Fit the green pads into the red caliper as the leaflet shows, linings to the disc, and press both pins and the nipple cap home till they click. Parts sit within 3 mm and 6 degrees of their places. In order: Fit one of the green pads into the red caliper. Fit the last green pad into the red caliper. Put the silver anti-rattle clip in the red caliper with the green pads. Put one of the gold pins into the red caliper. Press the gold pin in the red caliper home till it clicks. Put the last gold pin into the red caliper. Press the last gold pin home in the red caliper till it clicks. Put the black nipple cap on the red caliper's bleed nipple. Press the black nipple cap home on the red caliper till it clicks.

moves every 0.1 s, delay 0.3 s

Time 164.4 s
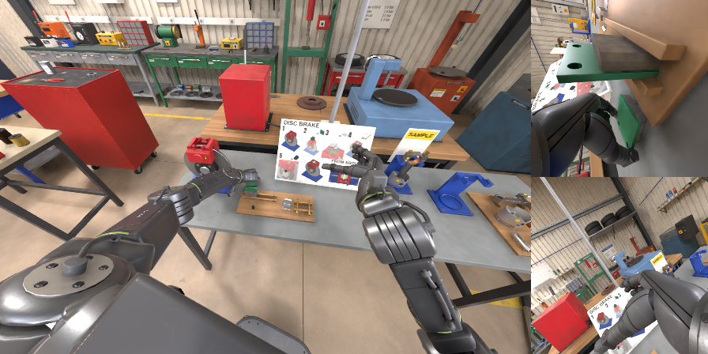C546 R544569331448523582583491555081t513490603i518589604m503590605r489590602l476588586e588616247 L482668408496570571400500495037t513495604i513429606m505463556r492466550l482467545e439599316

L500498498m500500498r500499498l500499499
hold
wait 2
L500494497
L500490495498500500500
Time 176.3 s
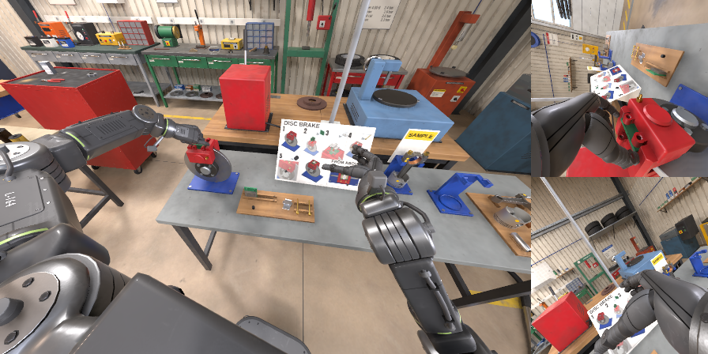C546 R545569331448523582583491555081t513490603i518589604m503590605r489590602l476588586e588616247 L433607396508579561401501512041t512498605i512424605m505464562r491465554l482466548e395557303

L511480493498494497500t500493500i500509500
L521479488496489494500t500489500i500513500
L531485483494485492500i500512500
L537493480493482491500t500491500i500512500
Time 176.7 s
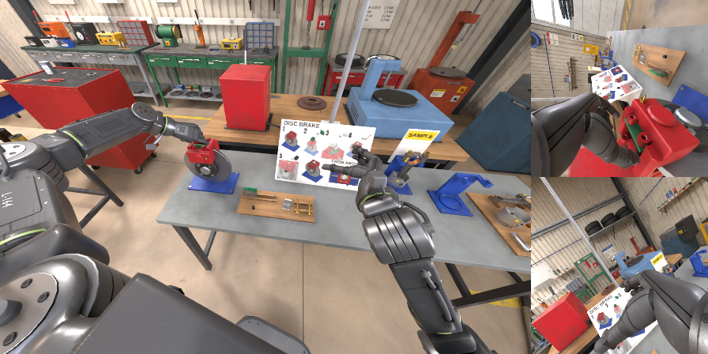C546 R545569331448523582583491555081t513490603i518589604m503590605r489590602l476588586e588616247 L434603396507579561401502510038t512496605i512427605m505463562r491466555l482467550e394557302

L540500479492480490500t500491500i500505500
L540504478492479489500t501491500i500505500
L539506479493479489500t501499499i501505499
Re500500500 L538508480493479490500t501495498i501510498m500500498r500500498l500500498e502496503
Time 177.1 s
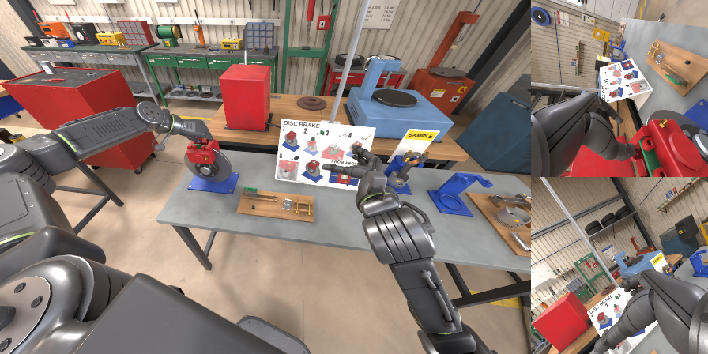C546 R545569331448523582583491555081t513490603i518589604m503590605r489590602l476588586e588616247 L445600390503583555401511489019t512484605i512441605m505463562r491466556l482467550e391556298

L536512482493479492500t500501500i500499500m500500501r501500500l500501500
L535515484493478493500t500495500i500501500m501500500r500500499l500500499
L532519487494477494500t499501501i499496501m500500501r500500501l500500501
L531522489494477494500t500499500i500501500
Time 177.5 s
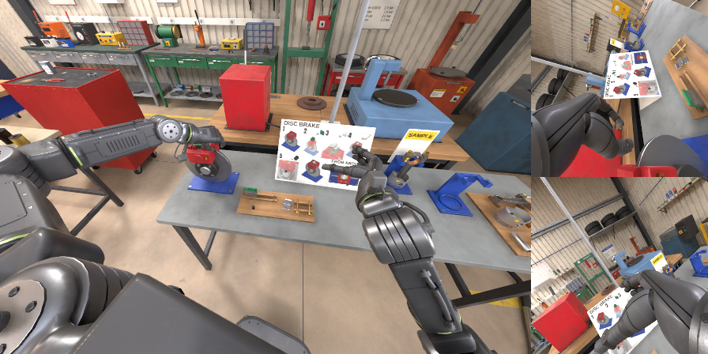C546 R545569331448523582583491555081t513490603i518589604m503590605r489590602l476588586e588616247 L458604384500588548409520464011t513479604i513447604m505463561r492466555l482467549e392555298

L527525492494476495500i500498500
L525528493495476497500i500499500
L523531495495476498500
L521534497495476499500
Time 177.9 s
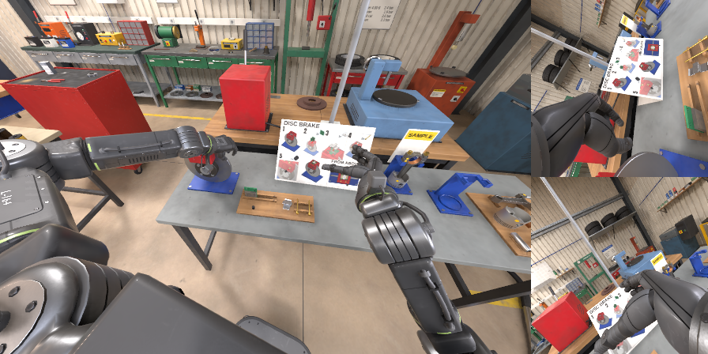C546 R545569331448523582583491555081t513490603i518589604m503590605r489590602l476588586e588616247 L468612380493591540423521439012t513478604i513445605m505464562r492466555l482467550e396556304

L519537499494476500500
L518539500494476502500e540515529
L517541500494476503500e542516527
L516541500495476503500e545518525
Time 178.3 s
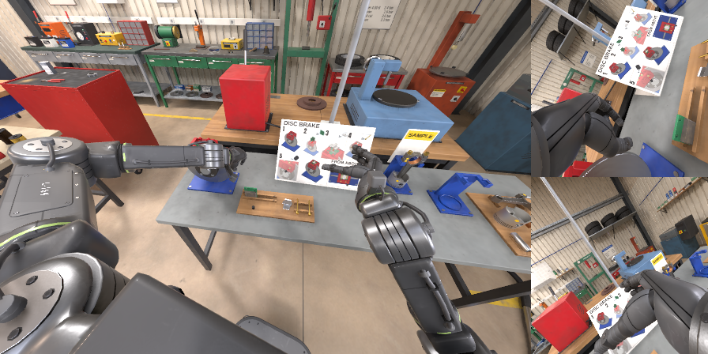C546 R545569331448523582583491555081t513490603i518589604m503590605r489590602l476588586e588616247 L475623379485594531444517419012t513478604i513444605m505463562r492466556l482467550e405561313

L515540500495477502500
L514537500495479502500
L511529500496483502500
L507520500497488502500
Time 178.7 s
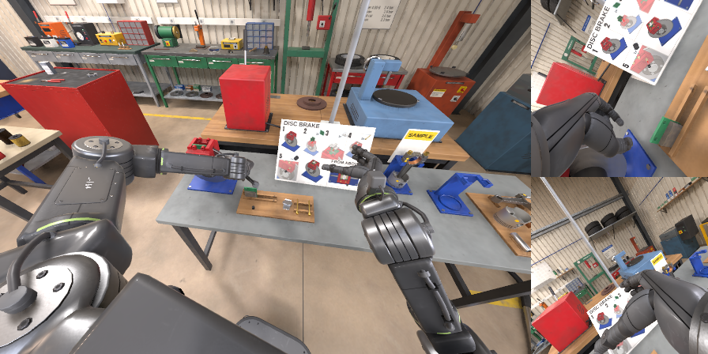C546 R544569331448523582583491555081t513490603i518589604m503590605r489590602l476588586e588616247 L480638379475595518469510406012t513478604i513444605m505463562r492466556l482467550e419567322

L504510499
hold
L500500499500499500500
hold
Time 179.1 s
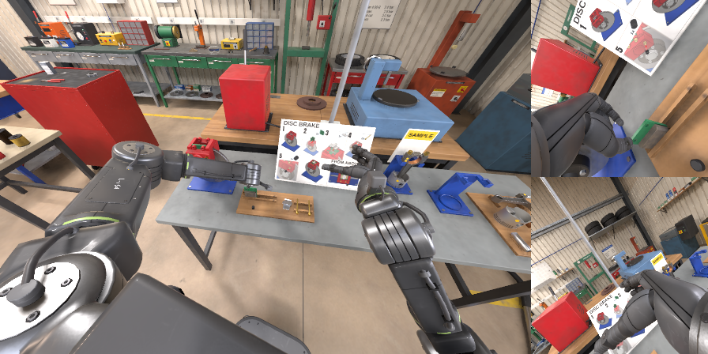C546 R544569331448523582583491555081t513490603i518589604m503590605r489590602l476588586e587616247 L483646379471595510484505401012t513478604i513444605m505463562r492466556l482467550e428572325

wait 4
L500499499
L500499500
hold
hold
hold
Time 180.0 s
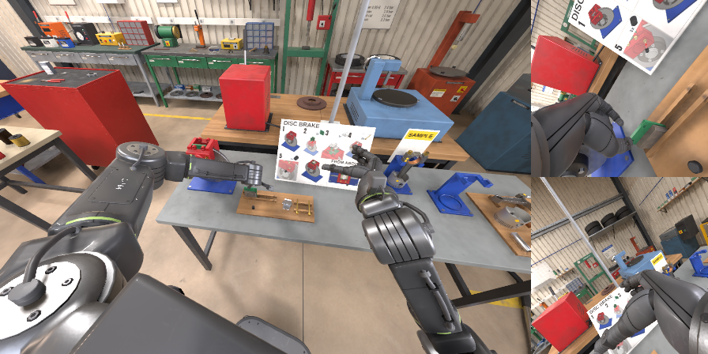C546 R544569331448523582583491555081t513490603i518589604m503590605r489590602l476588586e588616247 L483647379471595509485505401012t513478604i513444605m505463562r492466556l482467550e429572325

L500505499
L500511499
L500518499
L500521499500500499500
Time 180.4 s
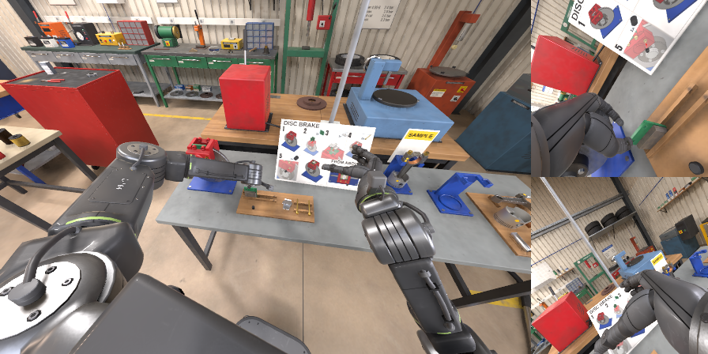C546 R544569331448523582583491555081t513490603i518589604m503590605r489590602l476588586e588616247 L483647380471595509485505401012t513478604i513444605m505463562r492466556l482467550e429572325

L500519498
L500515499
hold
L500503499
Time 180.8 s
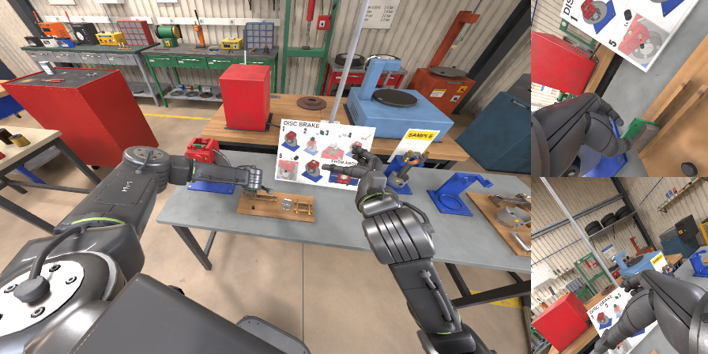C546 R544569331448523582583491555081t513490603i518589604m503590605r489590602l476588586e588616247 L483654380472596509485505401012t513478604i513444605m505463562r492466556l482467550e431576324

hold
Lt500498500i500501500
Lt500496500i500503500
hold
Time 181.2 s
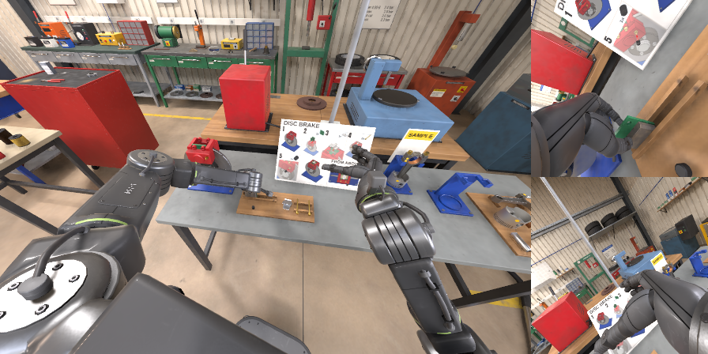C546 R544569331448523582583491555081t513490603i518589604m503590605r489590602l476588586e588616247 L483656380472596509485505401012t513478604i513444605m505463562r492466556l482467550e431577324

Lt500496500i500503500
Lt500497500i500504500
Lt500497500
Lt500497500i500504500
Lt499497500i500504500
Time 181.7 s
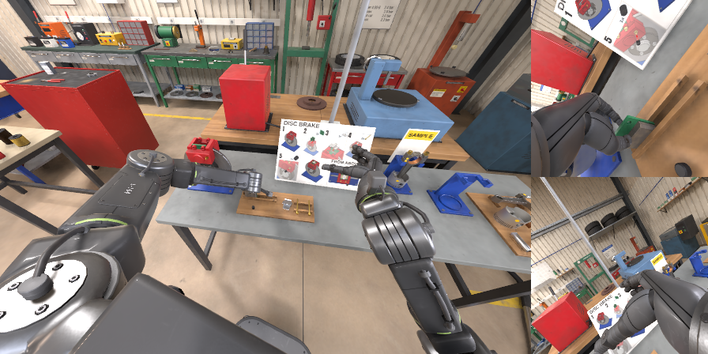C546 R544569331448523582583491555081t513490603i518589604m503590605r489590602l476588586e588616247 L483656380472596509485505401006t513474604i513447605m505463562r492466556l482467550e431577324

Lt500497500i501504500
Lt500497500i501504500
Lt500497500i500505500
Lt500497500i500502500
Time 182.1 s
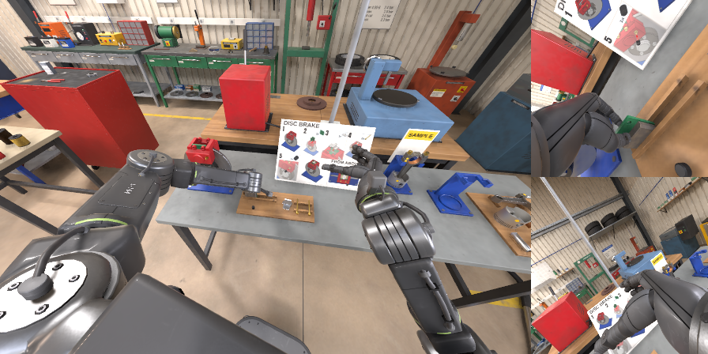C546 R544569331448523582583491555081t513490603i518589604m503590605r489590602l476588586e588616247 L483656380472596509485505401000t513470604i513451605m505463562r492466556l482467550e431577324

Lt500499500
Lt500495498i501506497m500500499r500500499l500500499
Lt501494498i502509497m500500497r500500497l500500498
Lt501493498l501500498
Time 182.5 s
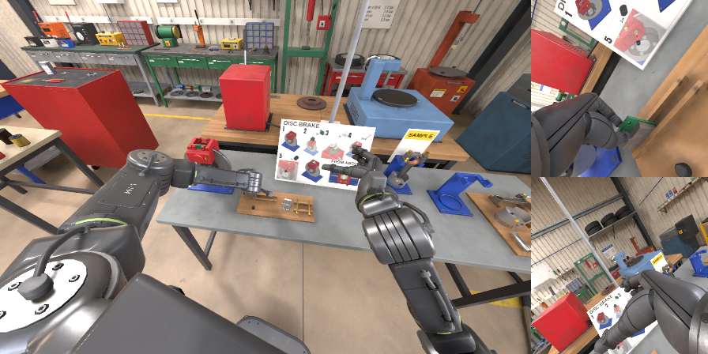C546 R544569331448523582583491555081t513490603i518589604m503590605r489590602l476588586e588616247 L483656380472596509485505401000t513468605i513453606m505463562r492466556l482467550e431577324

Lm500500497l501500498
Lm500500497r500500498l501500498
Lr500500498
hold
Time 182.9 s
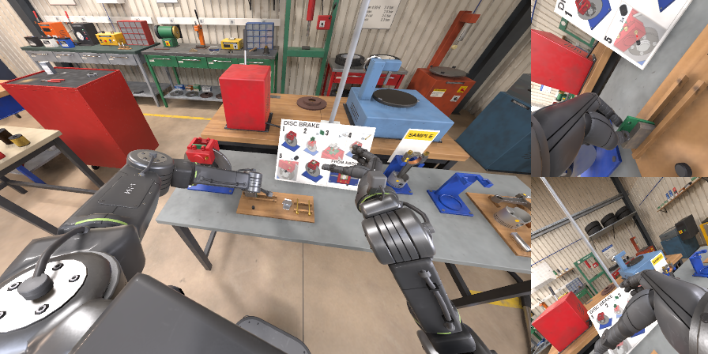C546 R544569331448523582583491555081t513490603i518589604m503590605r489590602l476588586e588616247 L483656380472596509485505401000t513468604i514454606m505463559r492466553l482467548e431577324

Lm500500497r500500498l500500498
L501497499
L501492499
L500484499e498490502
L500476499
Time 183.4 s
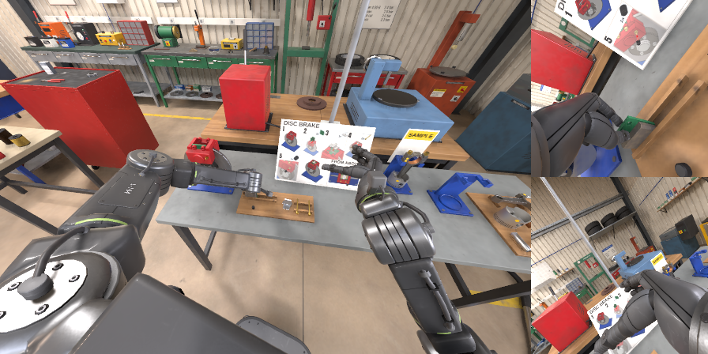C546 R544569331448523582583491555081t513490603i518589604m503590605r489590602l476588586e588616247 L483656380472596509485505401000t513468604i515454606m505463555r492467550l482467545e431577324

L500472499
L500474498i500507497m500499500r500499499l500499499
L500480499
L500488499
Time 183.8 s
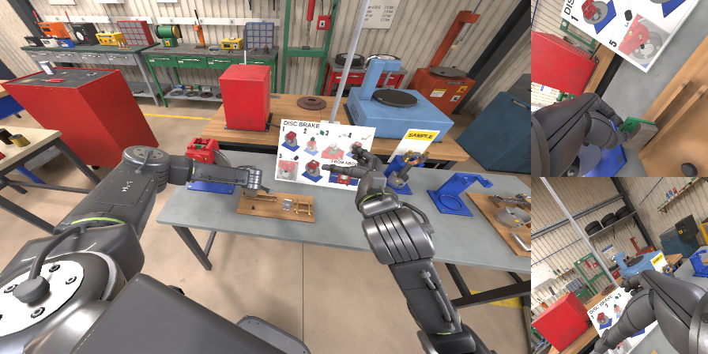C546 R544569331448523582583491555081t513490603i518589604m503590605r489590602l476588586e588616247 L483650380472596509485505401000t513468605i515455606m505463554r492467550l482467545e429574325

hold
Lt500492497i501507498r499499499l500499500
hold
hold
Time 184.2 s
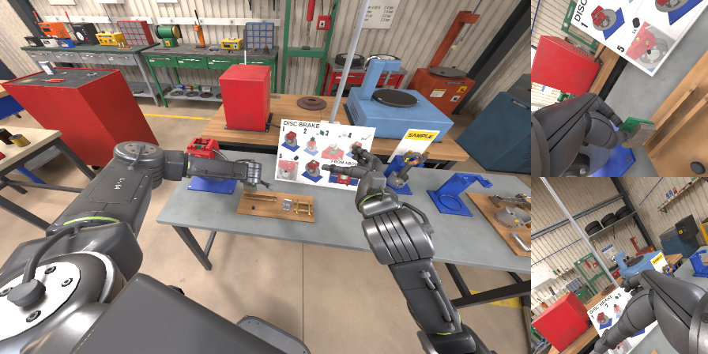C546 R544570331448523582583491555081t513490603i518589604m503590605r489590602l476588586e588616247 L483645380472596509485505401000t513468605i514455605m505462554r492466549l482466544e428572325

L499493500
L496485500
L491471502
L487459504499500501500e485478498
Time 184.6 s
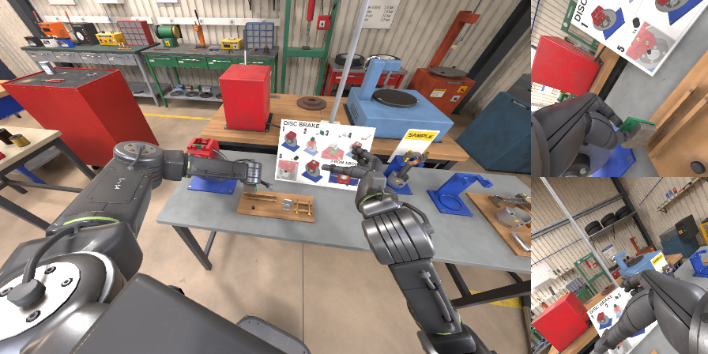C546 R544570331448523582583491555081t513490603i518589604m503590605r489590602l476588586e588616247 L483645380472596509485505401000t513468604i514454606m505462554r491465548l482465544e428571325

L483447505e481473496
L481440506498499501500e479471494
L480436506e479473492
L479435507498499501500e481474492
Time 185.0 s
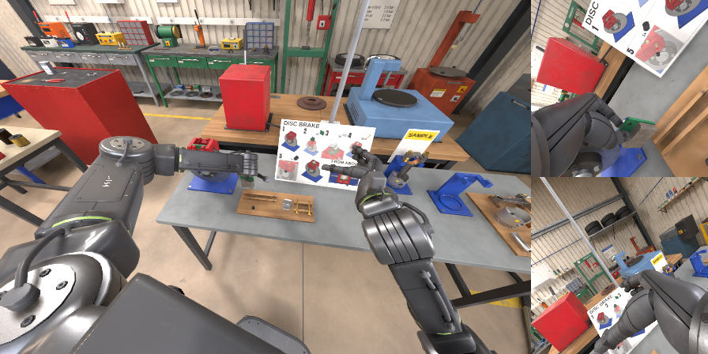C546 R544569331448523582583491555081t513490603i518589604m503590605r489590602l476588586e588616247 L479633381472595509485504401000t512468604i514455606m505462554r491465548l482465544e423565323

L478435507e484471491
L476437508498499501500e486467491
L471441512498499501500e487467490
L466446517498499501500e490473491
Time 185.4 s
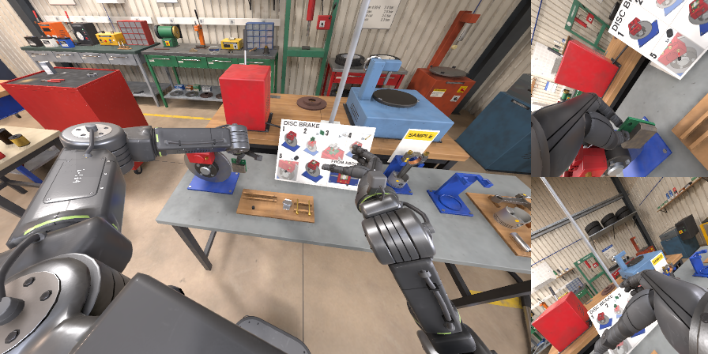C546 R544569331448523582583491555081t513490603i518589604m503590605r489590602l476588586e588616247 L471612384471596507486503401000t512468604i514454606m505462554r491465548l482465544e415556320

L459456524498499501500
L453466529498499501500
L449479533498499501500
L448490535
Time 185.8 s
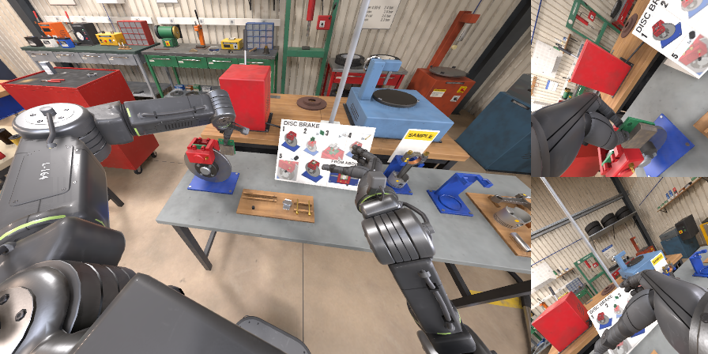C546 R544569331448523582583491555081t513490603i518589604m503590605r489590602l476588586e588616247 L460593389470595504487500401000t512468604i514454606m505462554r491465548l482465544e411546317

L451498533499499501500
L456505530
L470510520
L483512511
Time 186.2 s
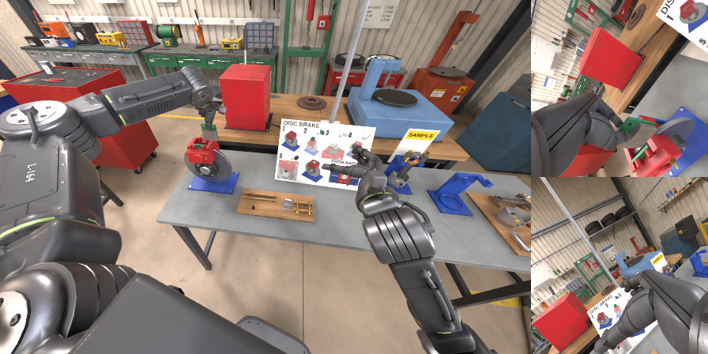C546 R545569331448523582583491555081t513490603i518589604m503590605r489590602l476588586e588616247 L443588401470595501488497401000t512468604i514454606m505462554r491465548l482465544e409546315

L494509503
hold
hold
hold
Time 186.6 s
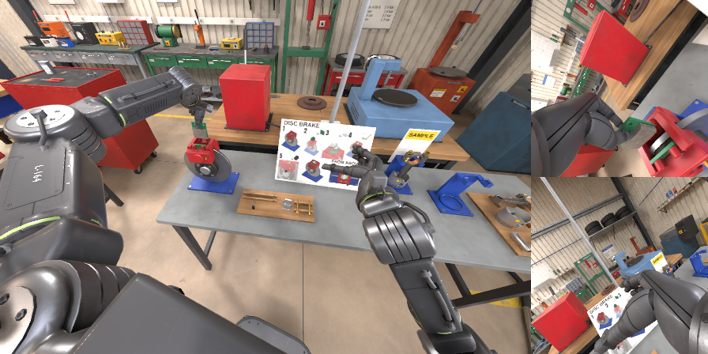C546 R545569331448523582583491555081t513490603i518589604m503590605r489590602l476588586e588616247 L434592407470595501488497401000t512468604i514454606m505462554r491465548l482465544e410548316

hold
hold
hold
L502498497
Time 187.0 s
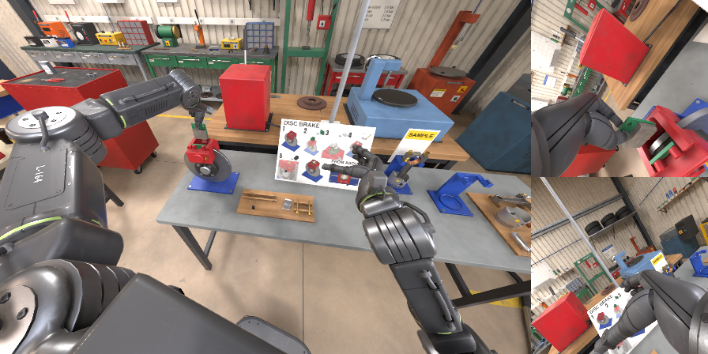C546 R545569331448523582583491555081t513490603i518589604m503590605r489590602l476588586e588616247 L434592407469595501488497401000t512468604i514454606m505462554r491465548l482465544e410549316

hold
hold
hold
L500500498501500500500
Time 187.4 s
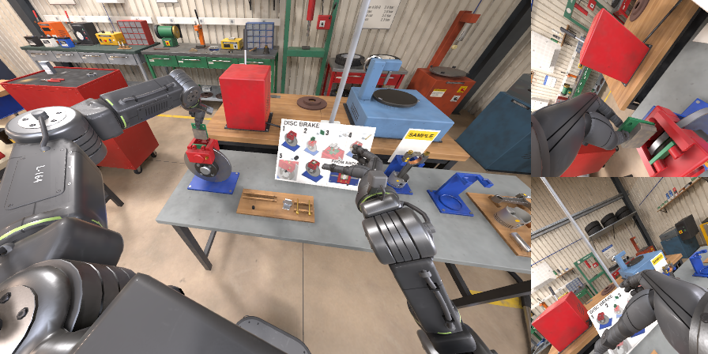C546 R545569331448523582583491555081t513490603i518589604m503590605r489590602l476588586e588616247 L434593407469595501488497401000t512468604i514454606m505462554r491465548l482465544e410549316

L500501498502499500500
L500502498503499500500
L500502497504499500500
hold
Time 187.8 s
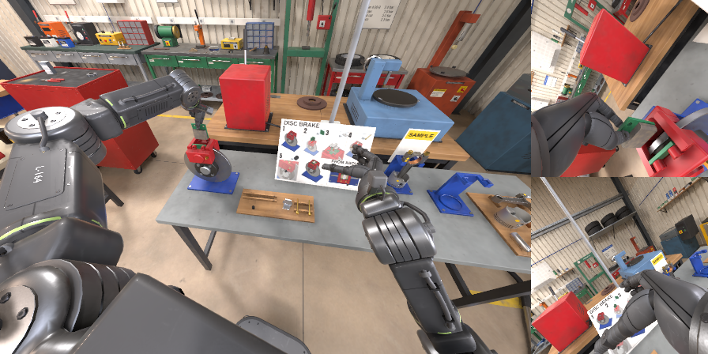C546 R545569331448523582583491555081t513490603i518589604m503590605r489590602l476588586e588616247 L434593407469595502489498401000t512468604i514454606m505462554r491465548l482465544e409549316

hold
L501499498
hold
hold
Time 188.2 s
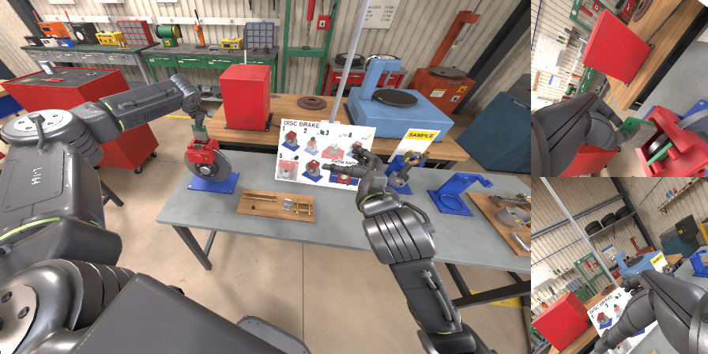C546 R545569331448523582583491555081t513490603i518589604m503590605r489590602l476588586e588616247 L434594406469595505489501401000t512468604i514454606m505462554r491465548l482465544e408549315

hold
L501499498501500499500
L500500498501499498500
L500502499
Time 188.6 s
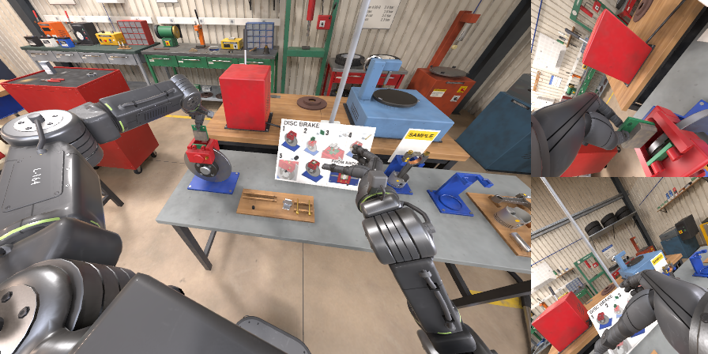C546 R545569331448523582583491555081t513490603i518589604m503590605r489590602l476588586e588616247 L434594406469595505489501401000t512468604i514454606m505462554r491465548l482465544e408549315

L500504499
L501505499
L501505498
hold
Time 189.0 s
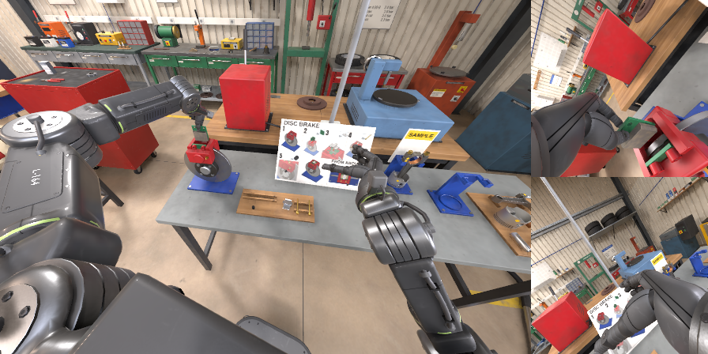C546 R545569331448523582583491555081t513490603i518589604m503590605r489590602l476588586e588616247 L434595407471596505490502400000t512468604i514454606m505462554r491465548l482465544e408550315

hold
hold
hold
L501500500
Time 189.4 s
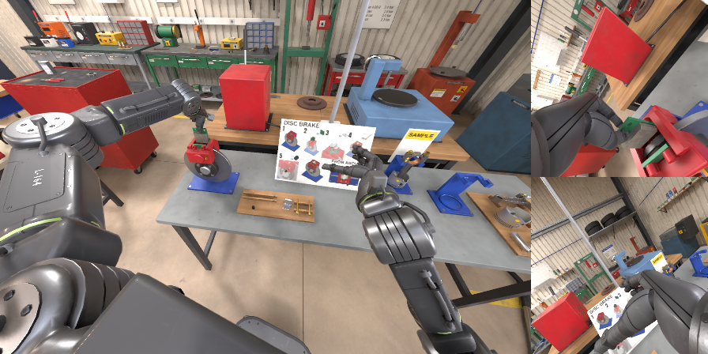C546 R545569331448523582583491555081t513490603i518589604m503590605r489590602l476588586e588616247 L434597406471596505490502400000t512468604i514454606m505462554r491465548l482465544e408551315

L501503501
L501506500
L501508499
L500509498
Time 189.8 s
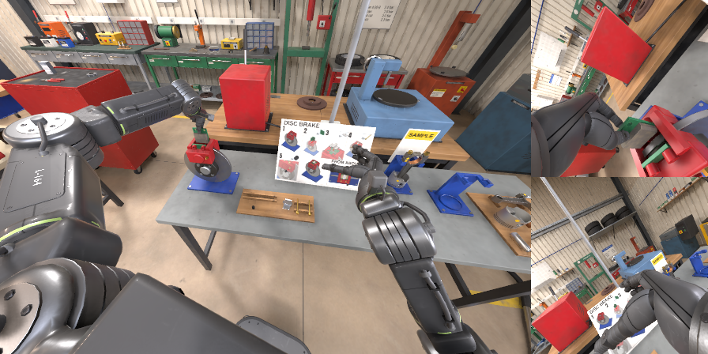C546 R545569331448523582583491555081t513490603i518589604m503590605r489590602l476588586e588616247 L434597407471596505490502400000t512468604i514454606m505462554r491465548l482465544e408551315

L500509498
L500511498
L501514498
L501516498
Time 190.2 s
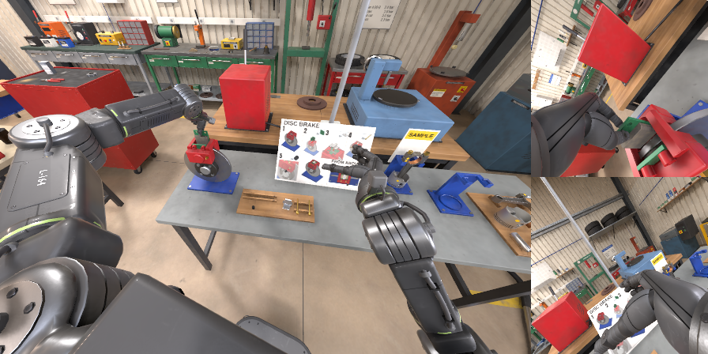C546 R545569331448523582583491555081t513490603i518589604m503590605r489590602l476588586e588616247 L434601407471596505490502400000t512468604i514454606m505462554r491465548l482465544e408552315

L501515498
L501512498
L501509498
hold
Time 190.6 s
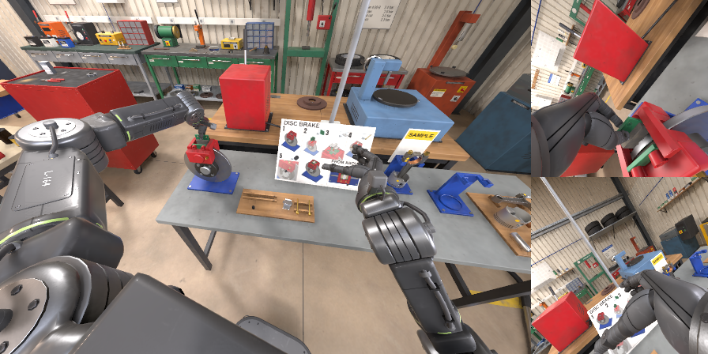C546 R545569331448523582583491555081t513490603i518589604m503590605r489590602l476588586e588616247 L434607407471596505490502400000t512468604i514455606m505462554r491465548l482465544e408554316

L501501498
hold
hold
hold
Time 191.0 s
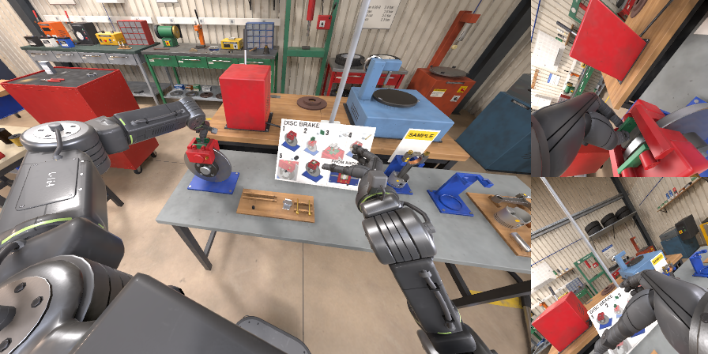C546 R545569331448523582583491555081t513490603i518589604m503590605r489590602l476588586e588616247 L434609407471596505490502400000t512468604i514455606m505462554r491465548l482465544e409555316

L500499499t501496499i501504499
Lt501500500i500501500
Lt500501500i500499500
L501498498t500502500i500498500
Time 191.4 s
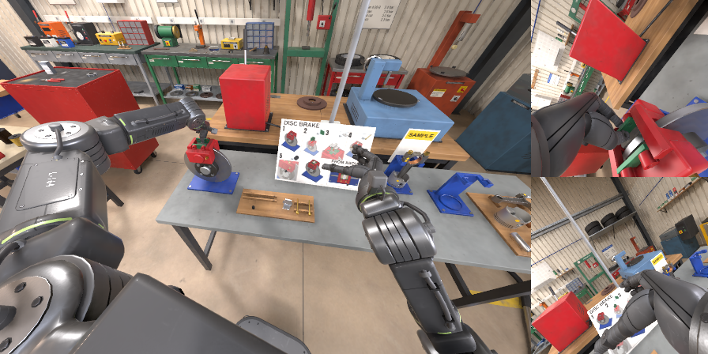C546 R545569331448523582583491555081t513490603i518589604m503590605r489590602l476588586e588616247 L434609407471596505490502400000t513468604i514454606m505462554r491465548l482465544e409555316

Li500498500
Lt500503500i500497500
Li499496500
Li499496500m500501503r500501502l500501503
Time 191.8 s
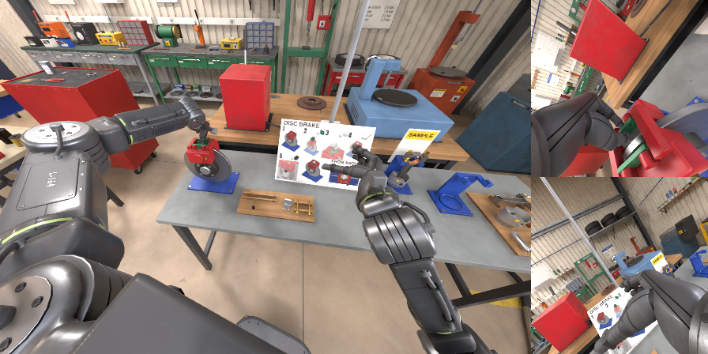C546 R545569331448523582583491555081t513490603i518589604m503590605r489590602l476588586e588616247 L434609407471596505490502400000t513470604i514452606m505462554r491465548l482465544e409555316

Lr500501505
Lt500501500l500500503
Lm500501504l501501503
Lr500500502
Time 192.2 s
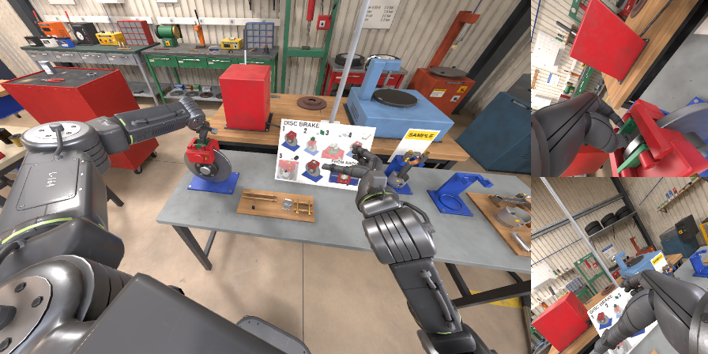C546 R545569331448523582583491555081t513490603i518589604m503590605r489590602l476588586e588616247 L434609407471596505490502400004t513473604i513449606m505463557r491466550l482466546e409555316

Lm500501503l501501502
Li500500499m500500502r500500502
Ll500500501
Lm500499501
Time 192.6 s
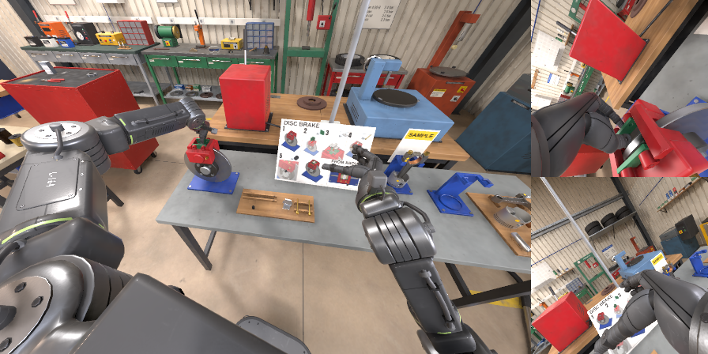C546 R545569331448523582583491555081t513490603i518589604m503590605r489590602l476588586e588616247 L434609407471596505490502400004t513473604i513448605m505464561r491466555l482467549e409555316

Lm500499501
hold
L500498498
L500492498e501494500
L501485498t500504500i500497500
L506474495t500506500i500494500
L514468490500501499500
L530474480500503497500
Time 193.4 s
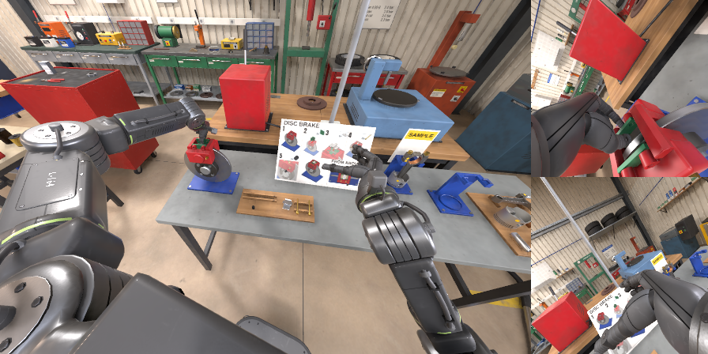C546 R545569331448523582583491555081t513490603i518589604m503590605r489590602l476588586e588616247 L434609407471596505490502400005t513473604i513448605m505463562r491466555l482467550e409554316

L544486470500504496500
L554496464500505495500t500501500
L558501461500505494500e503497502
L559503461500505494500
